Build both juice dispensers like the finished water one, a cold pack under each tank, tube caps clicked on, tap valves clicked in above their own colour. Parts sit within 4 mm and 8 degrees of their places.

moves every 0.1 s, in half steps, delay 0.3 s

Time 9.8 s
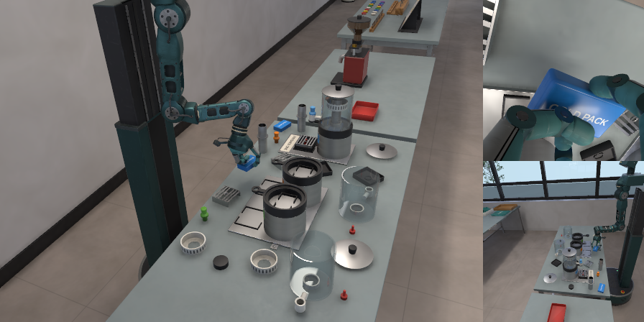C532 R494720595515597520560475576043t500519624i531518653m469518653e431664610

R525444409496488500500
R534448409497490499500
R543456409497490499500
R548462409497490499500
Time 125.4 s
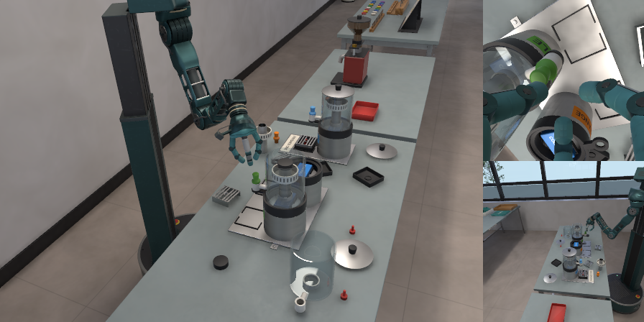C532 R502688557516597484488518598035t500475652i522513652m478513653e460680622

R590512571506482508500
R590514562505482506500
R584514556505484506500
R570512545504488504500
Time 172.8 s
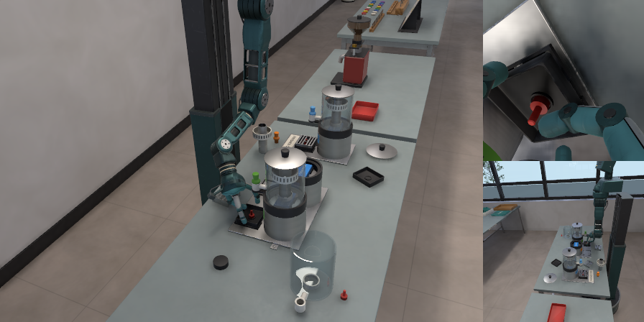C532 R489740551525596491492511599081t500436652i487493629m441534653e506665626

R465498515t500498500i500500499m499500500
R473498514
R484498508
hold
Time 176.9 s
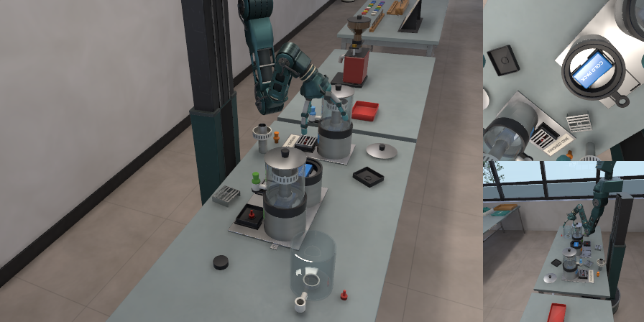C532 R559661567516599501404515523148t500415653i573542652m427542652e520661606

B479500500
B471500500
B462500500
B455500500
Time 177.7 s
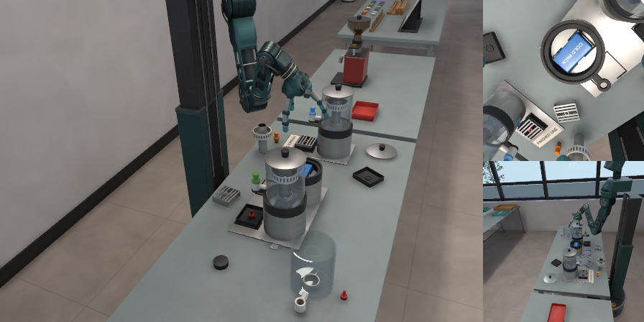C532 R537661577516599501404515523148t500415653i573542652m427542652e500661615

B429500500
B427500500
B425500500
B424500500
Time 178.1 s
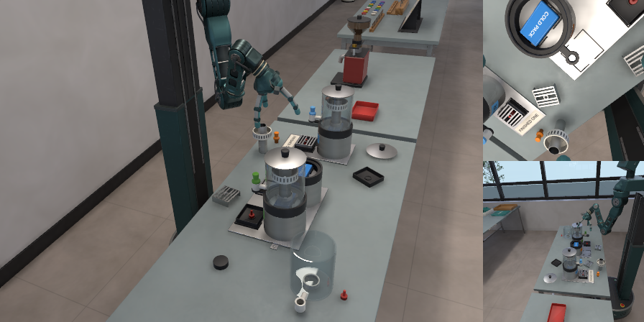C532 R514661586516599501404515523148t500415653i573542652m427542652e475661625

B425500500
B427500500
B430500500
B433500500
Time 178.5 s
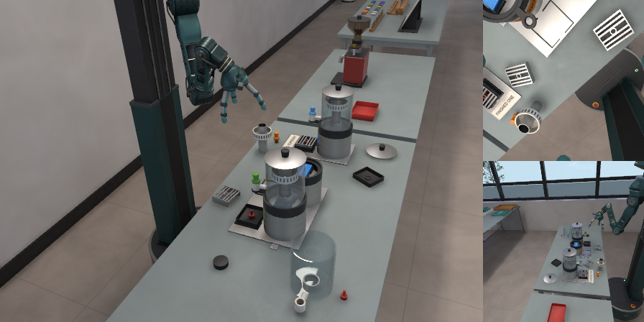C532 R482661599516599501404515523148t500415653i573542652m427542652e446661637

B437500500
B443500500
B449500500
B456500501
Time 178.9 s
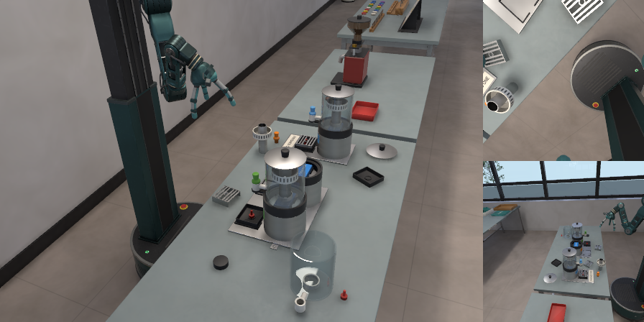C532 R460661609516599501404515523148t500415653i573542652m427542652e420661647

B464500501
B472500500
B480500500
B489500500
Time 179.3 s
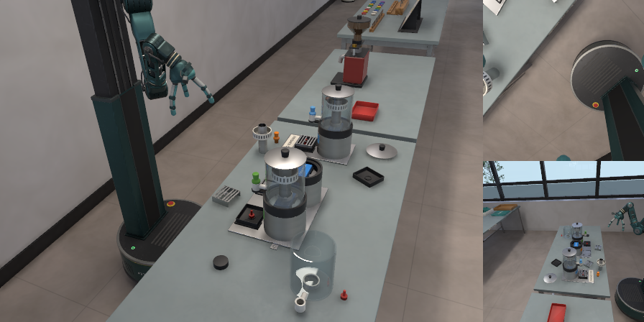C532 R442661616516599501404515523148t500415653i573542652m427542652e403661655

B496500498
B500500492
B501500482
B500500471
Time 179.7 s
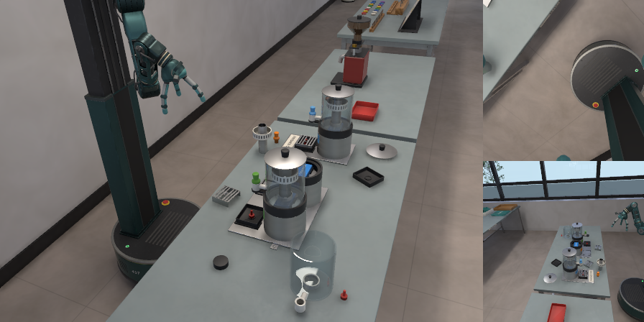C532 R437661618516599501404515523148t500415653i573542652m427542652e398661657

R497500499 B500500461
B500500452
B500500444
R499500498500502500500 B500500437
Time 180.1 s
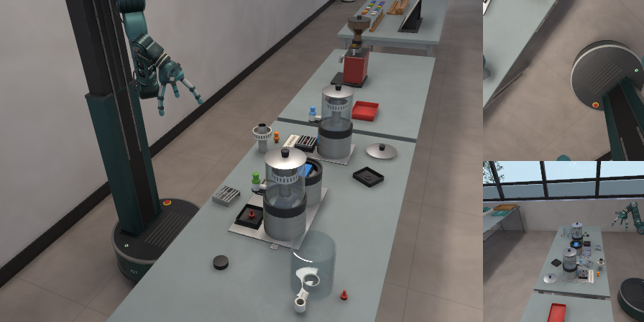C532 R432661613516599500406515530148t500415653i573542652m427542652e395661655

B500500430
B500500425
B500500420
B500500417
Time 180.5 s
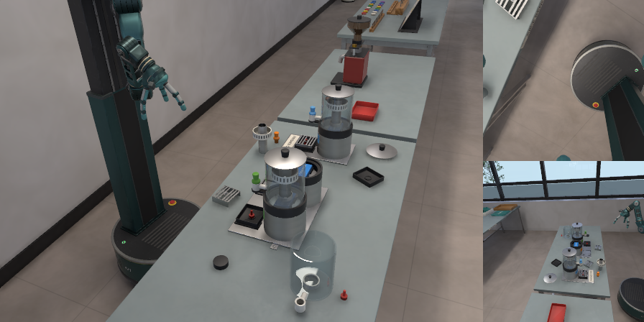C532 R418661603516599497413515547148t500415653i573542652m427542652e389661651

B500500414
B500500414
B500500415
B500500417
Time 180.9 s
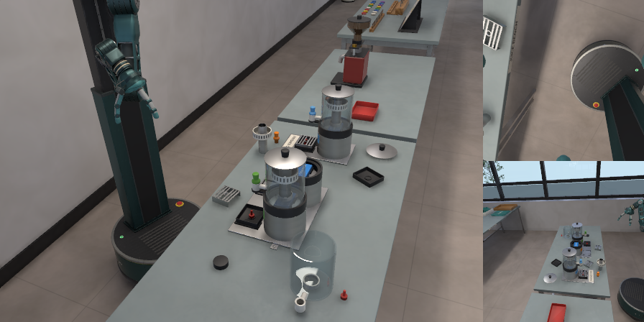C532 R396661594515599494426515566148t500415653i573542652m427542652e379661647

B500500419
B500500424
B500500429
B500500436
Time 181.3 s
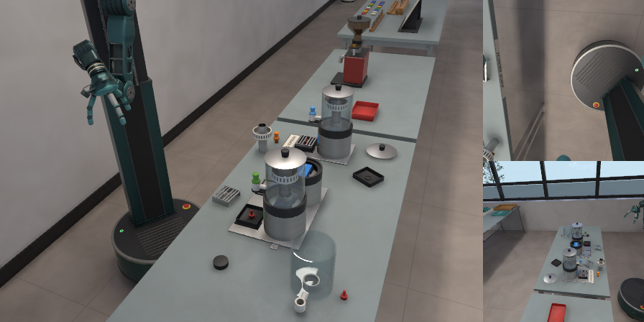C532 R373661591513599490444515581148t500415653i573542652m427542652e369661646

B500500443
B500500451
B500500461
R502500499 B500500470
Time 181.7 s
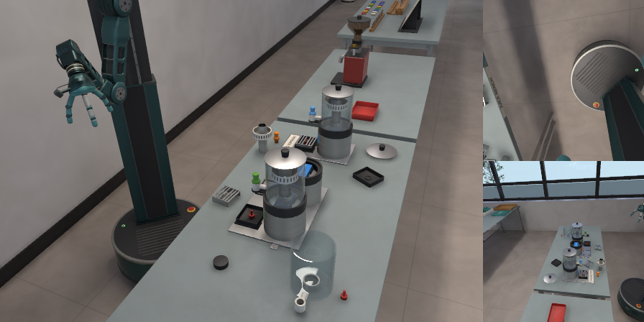C532 R354661592511599488460515591148t500415653i573542652m427542652e361661647

B500500481
B500500491
R503500501500498500500 B503500499
B509500504
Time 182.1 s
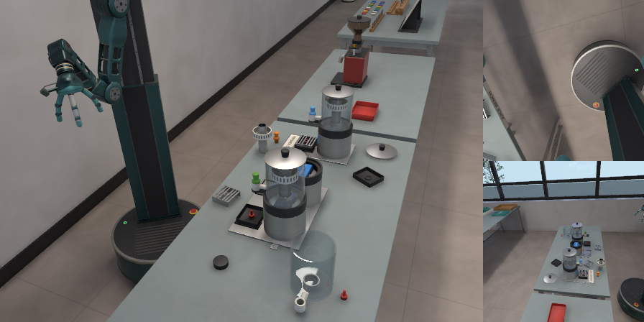C532 R345661594510599487469515594148t500415653i573542652m427542652e357661648

B517500508
B526500512
B534500515
B541501518
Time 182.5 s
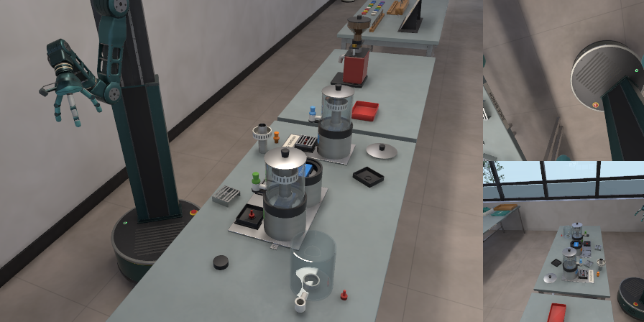C532 R346661592510599487468516593148t500415653i573542652m427542652e358661645

B547501521
B553501523
B559501524
R503500496 B564502528
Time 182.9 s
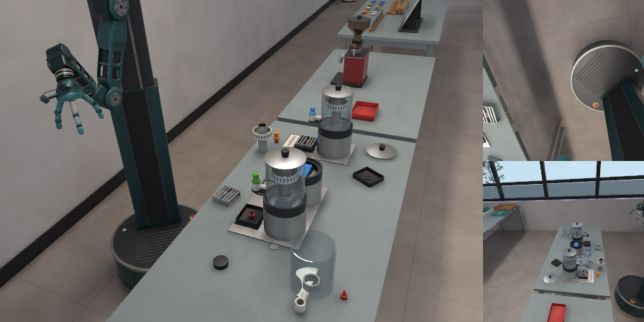C532 R354661574510599488463515592148t500415653i573542652m427542652e363661629

B569502530
B571502530
B574502530
B575502532
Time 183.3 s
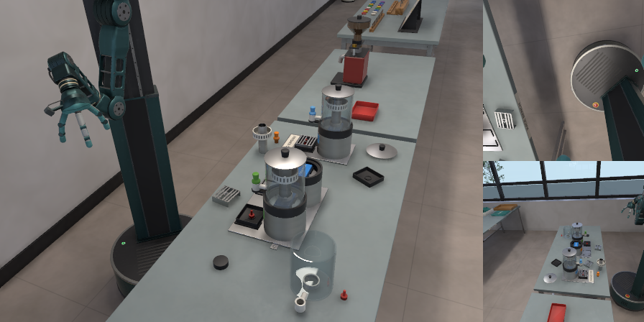C532 R369661548511599489456515588148t500415653i573542652m427542652e373661603

B576502532
B575502532
B574502532
B573502531
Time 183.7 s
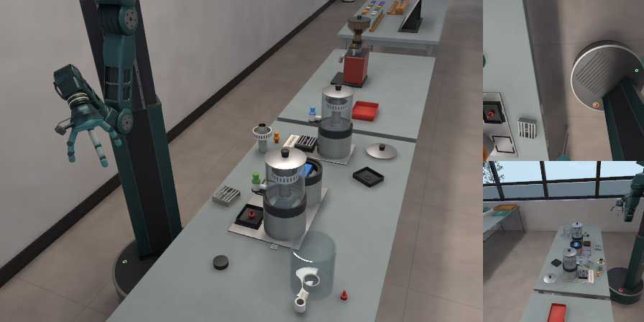C532 R388661518512599490448515584148t500415653i573542652m427542652e388661574

B570502529
B566502528
B562502526
B556502523
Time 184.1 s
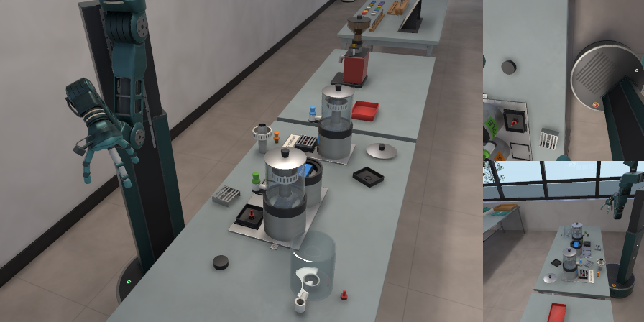C532 R413661488513599491440515579148t500415653i573542652m427542652e404661547

B550501520
B544501517
R497498504 B537501515
B530501513
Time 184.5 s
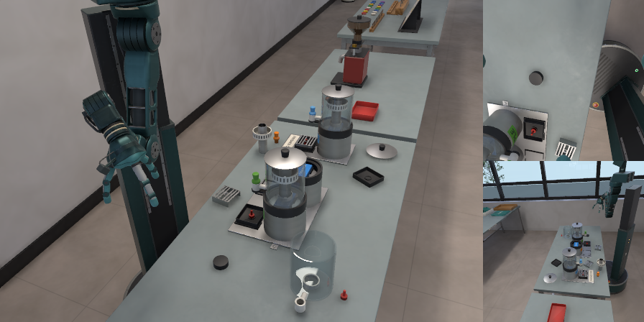C532 R431661469514599492435515575148t500415653i573542652m427542652e419661526

B522501509
B514500505
hold
hold
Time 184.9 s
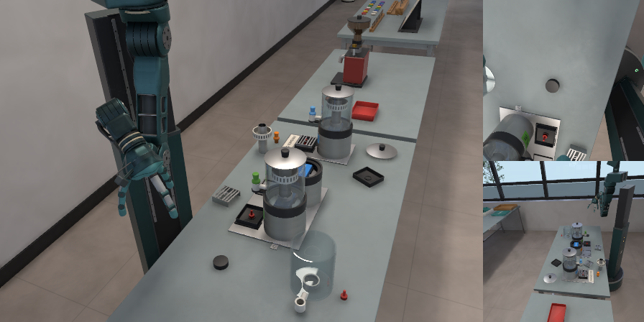C532 R440661461514599493433515572148t500415653i573542652m427542652e428661515

hold
hold
hold
hold
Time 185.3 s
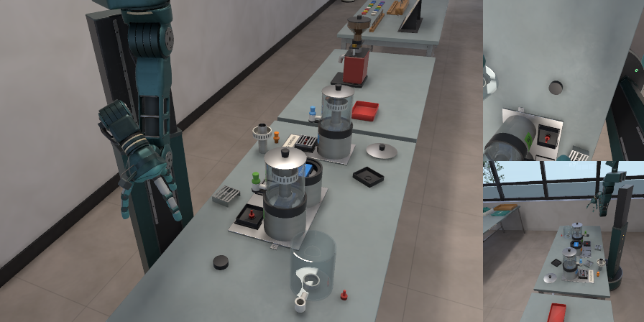C532 R440661460514599492432515572148t500415653i573542652m427542652e429661514

hold
R498500501
hold
hold
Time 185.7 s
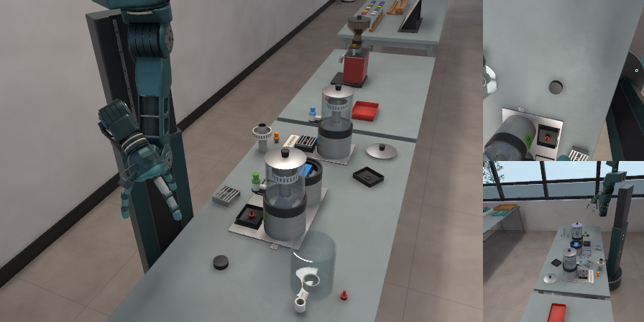C532 R441661460514599492432515572148t500415653i573542652m427542652e429661514

hold
R527508500499490503500
R555518502499478503500
R583528505498466505500
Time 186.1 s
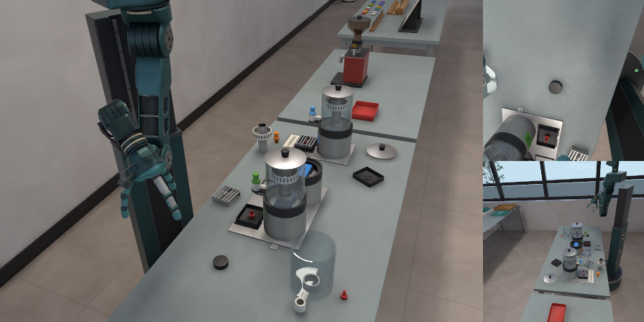C532 R441661460514599492432515572148t500415653i573542652m427542652e429661514

R598532507498460505500
R606534507498456505500
R606534507497456504500
R606536507497456504500
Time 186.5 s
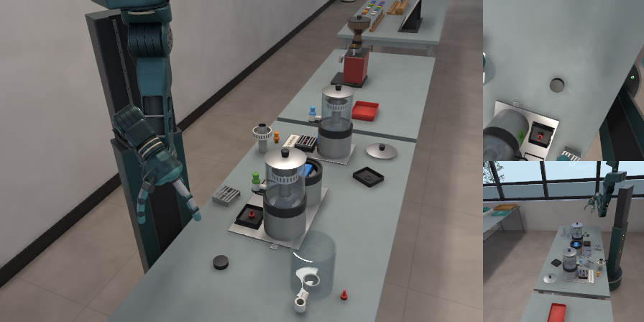C532 R456666461512599494418513556148t500415653i573542652m427542652e435662517

R606536507497458504500
R606534507497458504500
R609534507497456504500
R607534508497456504500
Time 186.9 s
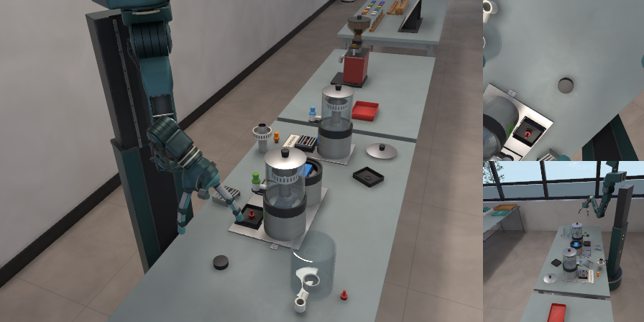C532 R477673462509600496405510528148t500415653i573542652m427542652e442662517

R607534508499458503500
R607534508499458503500
R608534510499458503500
R606534511499458503500
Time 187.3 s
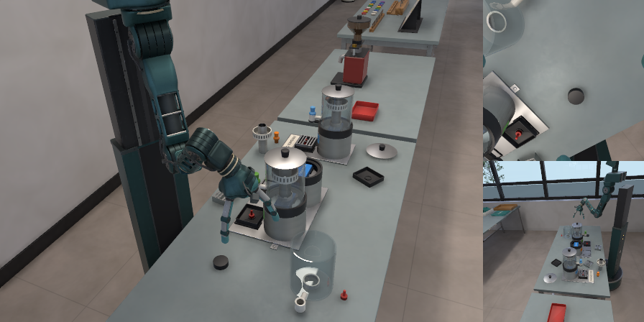C532 R499681464506600498400506498148t500415653i573542652m427542652e450659514

R606536511500458504500
R606538511500458504500
R604538510499460503500
R589540508501464502500
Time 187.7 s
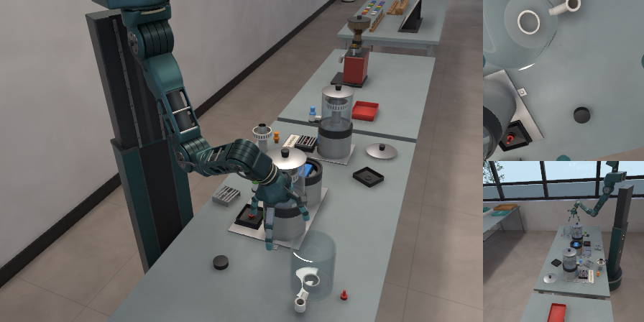C532 R521688467503600499405502468148t500415653i573542652m427542652e462654509

R569540508501472502500
R540542504500484500500
R516538501499492498500
R502524499
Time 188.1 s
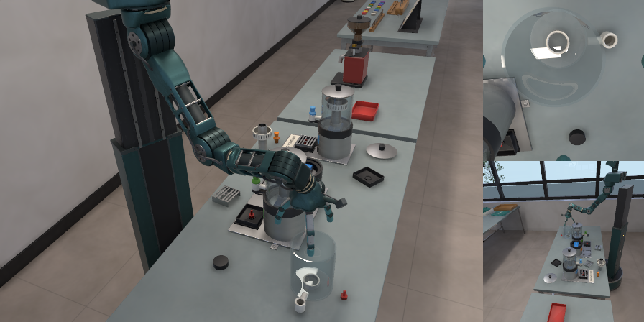C532 R540697469500600500416500445148t500415653i573542652m427542652e476645503

R499508498
hold
hold
R500524500501502502500t500503500i497498500m503498500
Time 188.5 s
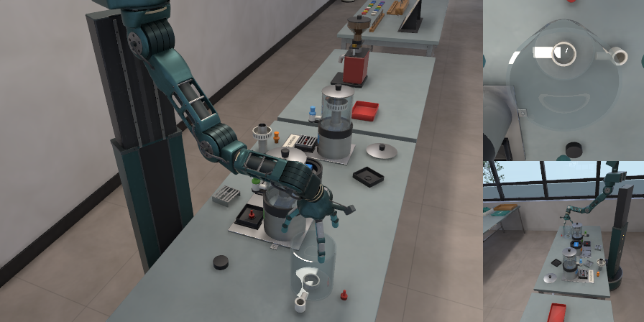C532 R542702469500600500418500442148t500415653i573542652m427542652e478643503

R502546499t500505500i495497500m505497500
R502554499t500505500m505497500
R501546497t500504500i496498500m505497500
R500540500t500503500i496498500m505497500
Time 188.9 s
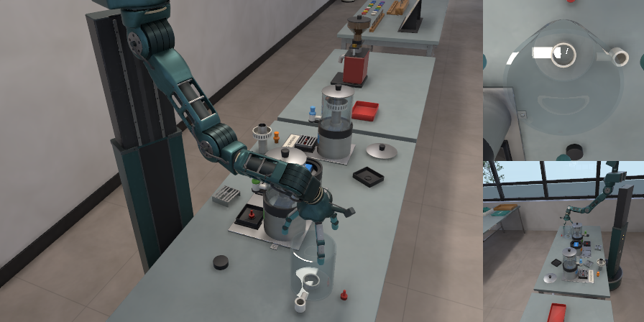C532 R542707469499600500418500443145t500419653i570540653m430540652e478642502

R500532500t500503500i496498500m505497500
R500518500i496498500m505497500
R500506500t500503500i496498500m505497500
Rt500503500i496498500m500500501
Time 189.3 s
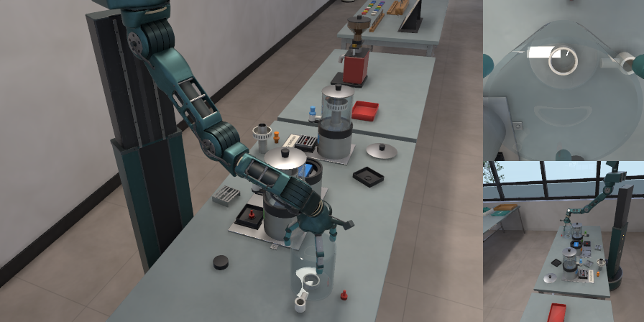C532 R542715469499600500418500443133t500424653i565537653m437537652e480640501

Rt500504500i501500500m500500501
Rt500499500i499499501m502499501
Rt500510501i484491502m517490501
Rt500523501i469482500m532481499
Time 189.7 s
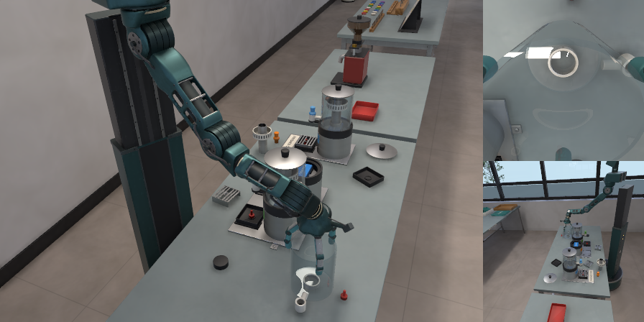C532 R542716469500600500418500443129t500427653i563536652m437536653e480640501

Rt500532500i459476496m542476495
R500496500
R499474498
R502448499
R508420503499488498500
R513410509497474499500
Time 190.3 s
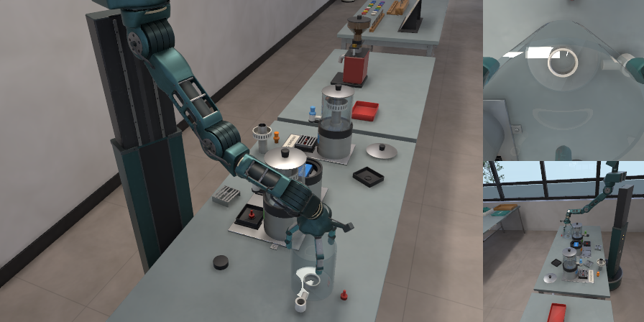C532 R542716469499600500418499443123t500429653i561535653m440534653e480641501

R522420513495458498500
R528440520493444499500
R532456524491438500500
R535460525490438498500
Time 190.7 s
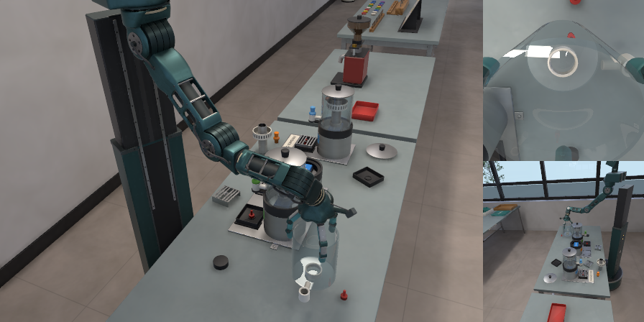C532 R544700470500600499425499434123t500429653i561535653m440534653e481640502

R535462525489438496500
R536464522488440495500
R537466519486440494500
R539466516484440495500
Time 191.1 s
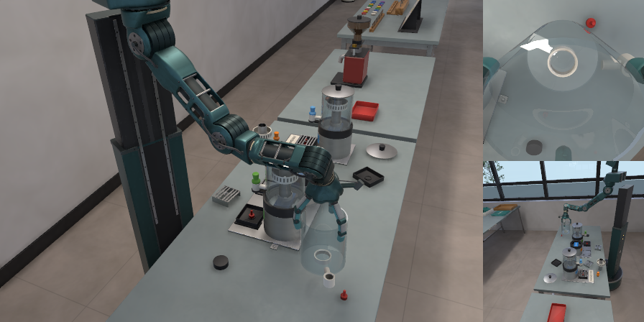C532 R551692474503600493460495408123t500429653i561535653m440534653e489633502

R540466513481440494500
R541466511481442494500
R539468507479442495500
R538466503479442495500
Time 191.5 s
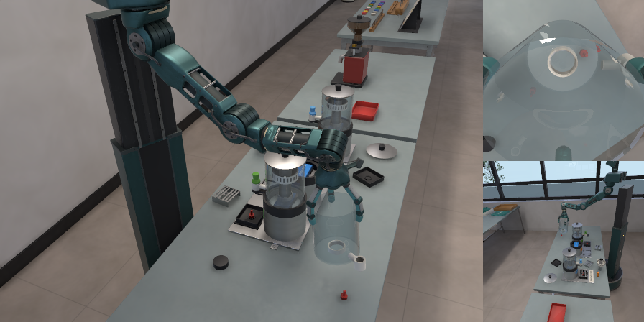C532 R559685478512598485502485401123t500429653i561535653m440534653e497626504

R537464502479440495500
R538462499479440495500
R536462500479440497500
R533460499479442497500i461476496m540476495
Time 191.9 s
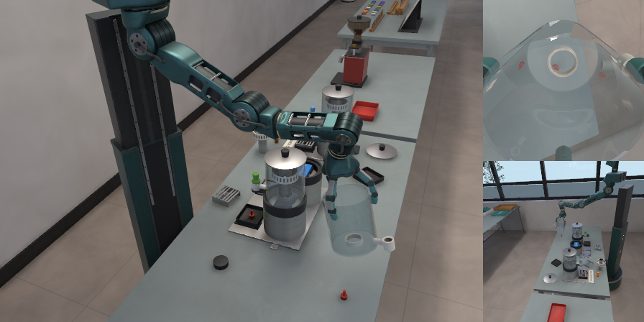C532 R567679479523595479541471414123t500429653i561535653m440534653e503618506

R529458499482444500500i461476496m540476495
R524458499483448502500i461476496m540476495
R520462499485458501500i461476496m540476495
R513470500489468501500i461476496m540476495
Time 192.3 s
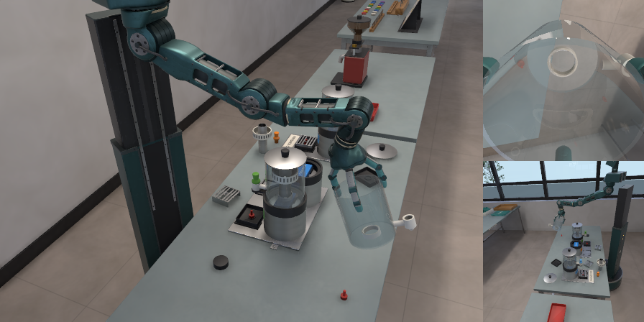C532 R575671478535591478574459447123t500429653i561535653m440534653e508611508

R506482499494482501500i461476496m540476495
R502492499497492499500i461475496m540476495
R500498500i461475496m540476495
Ri461475496m540476495
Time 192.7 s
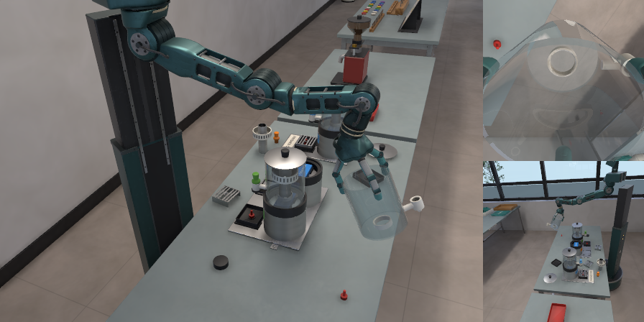C532 R578665478538590480585457469123t500429653i561535653m441534653e510606510

Ri461475496m540476495
Ri461475496m540476495 B493500506
Ri461475496m540475495 B480500517
Ri461475496m540475495 B465499530
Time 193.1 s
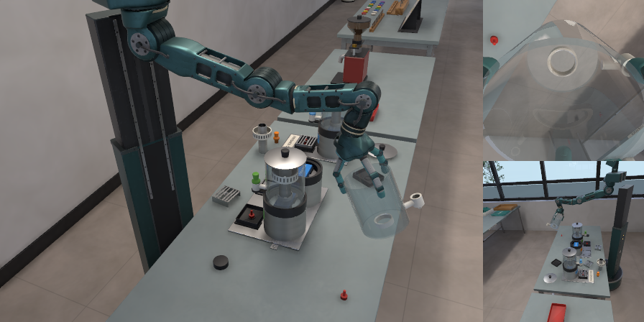C532 R579665478539590480585457471123t500429653i561535653m440534653e510606510

R494490514i461475496m540475495 B453498540
R494488519i461475496m539475495 B443498547
Ri462475496m539475495 B437497550
Ri462475496m539475495 B435497553
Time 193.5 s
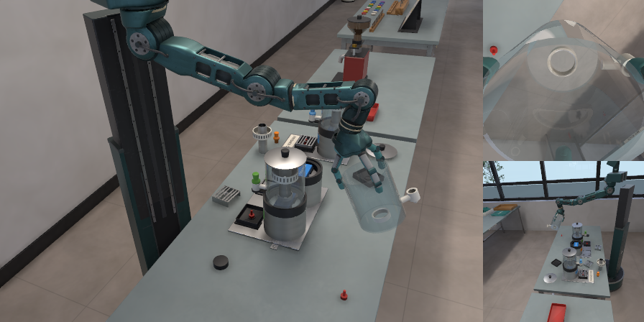C532 R578666493540590483587457475123t500429653i561535653m440534653e506606526

R498496496i462475496m539475495 B438497552
Ri462475496m539475495 B443498546
Ri462475496m539475495 B452498540
Ri462475496m539475495 B464499531
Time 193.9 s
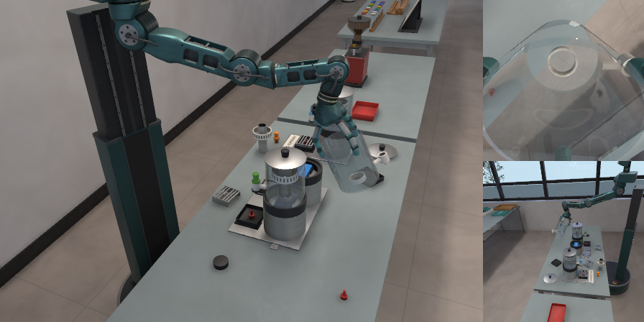C532 R569665539542590489589457489123t500429653i561535653m441534653e494606559

Ri462475496m539475495 B477499519
R504502491i462475496m539475495
R506502486i462474496m539475495
Ri462474496m539475495
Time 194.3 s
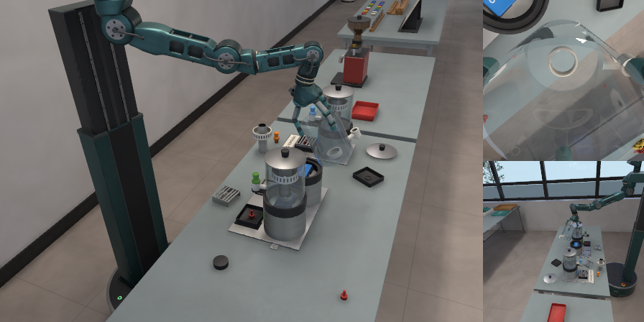C532 R558664570543590493590456498123t500429653i561535653m441534653e484606579

Ri462474496m539475495
Ri462474496m539475495
Ri462474496m539475495
Ri462474496m539475495
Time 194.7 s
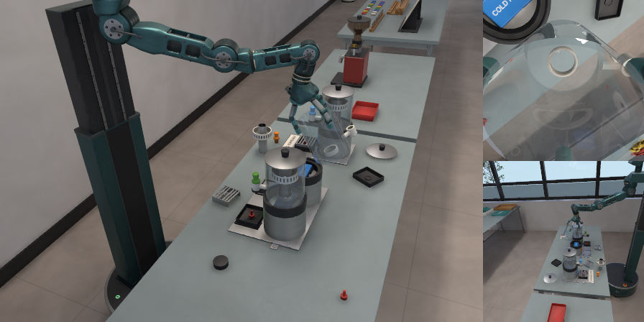C532 R559665568543590493590457498123t500429653i561535653m441534653e483606578

Ri462474496m539475495
Ri462474496m539475495
R501500497i462474496m539475495
Ri462474496m539475495
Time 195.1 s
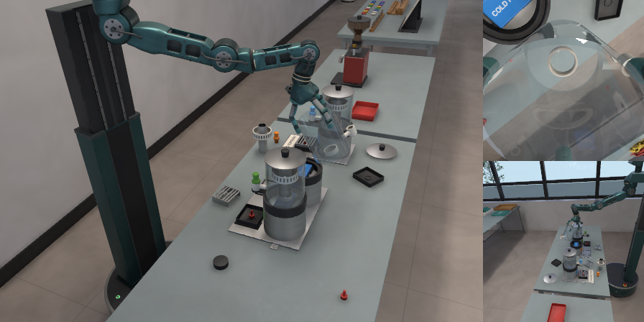C532 R558664570543590493590457499123t500429653i561535653m441534653e483606578

R495496503496490500500i462474496m539475495
R493498504490474503500i463474496m539475495
R491502505486458507500i463474496m539474495
R488504504482448509500i463474496m539474495
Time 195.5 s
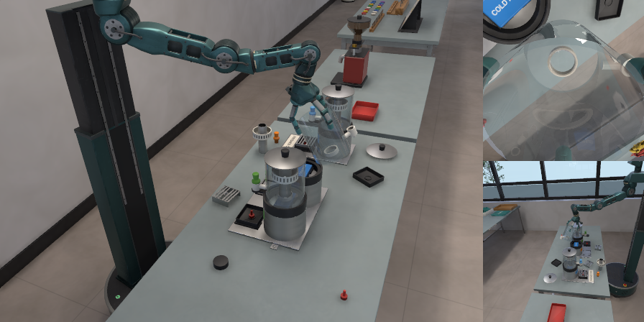C532 R558665569543590493590457499123t500429653i561535653m441534653e483607578

R489502505479442513500i463474496m539474495
R488502506479438513500i463474496m539474495
R488498506479438513500i463474496m539474495
R486502507480438514500i463473496m539474495
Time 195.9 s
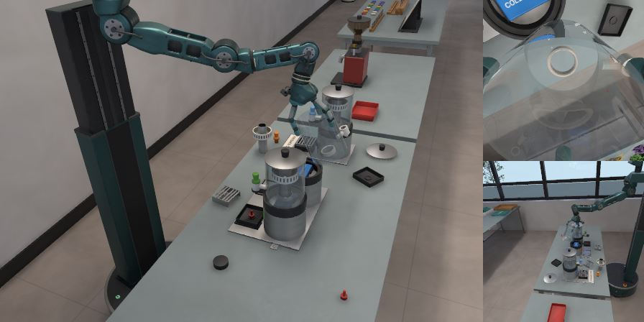C532 R556666570539592497588463531123t500429653i561535653m441534653e483608581

R490500507482438514500i463473496m539474495
R489502505484438513500i463473496m539474495
R490502507486438512500i463473496m539474495
R490500507487436513500i463473496m539474495
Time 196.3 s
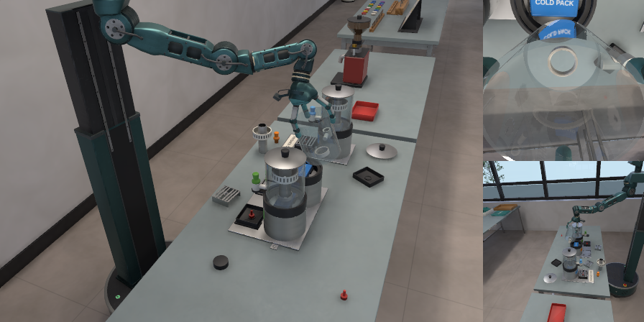C532 R553666572529596499564481575123t500429653i561535653m441534653e482611585

R492500506487436513500i463473496m539474495
R492500506488436513500i463473496m539474495
R490500507490436512500i463473496m539474495
R489502505493436513500i463473496m539474495
